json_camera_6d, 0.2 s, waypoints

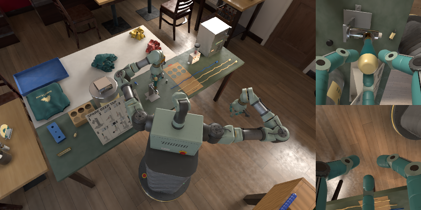R 553 61 1306, -3 54 84, -98 -16 7, 31, tips 0 -24 147, 20 12 147, -20 12 146. L -17 -209 1418, -3 54 84, 96 25 -12, 34, tips 0 25 146, 21 -12 146, -21 -12 146. Base. Camera 1385, 3 -53 -85
{"right": {"position": [0.553, 0.061, 1.306], "rotation": [-0.175, 0.828, -0.533, -0.984, -0.164, 0.068], "gripper": 0.031, "thumb": [0.000, -0.024, 0.147], "index": [0.020, 0.012, 0.147], "middle": [-0.020, 0.012, 0.146]}, "left": {"position": [-0.017, -0.209, 1.418], "rotation": [0.280, -0.805, 0.522, 0.959, 0.254, -0.123], "gripper": 0.034, "thumb": [0.000, 0.025, 0.146], "index": [0.021, -0.012, 0.146], "middle": [-0.021, -0.012, 0.146]}, "base": [0.000, 0.000, 0.000]}

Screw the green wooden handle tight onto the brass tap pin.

{"right": {"position": [0.553, 0.061, 1.306], "rotation": [-0.175, 0.827, -0.534, -0.984, -0.163, 0.069], "gripper": 0.031, "thumb": [0.000, -0.023, 0.146], "index": [0.021, 0.011, 0.146], "middle": [-0.021, 0.012, 0.146]}, "left": {"position": [-0.017, -0.209, 1.418], "rotation": [0.170, -0.828, 0.534, 0.985, 0.161, -0.063], "gripper": 0.037, "thumb": [0.000, 0.026, 0.146], "index": [0.022, -0.013, 0.146], "middle": [-0.023, -0.013, 0.147]}, "base": [0.000, 0.000, 0.000]}
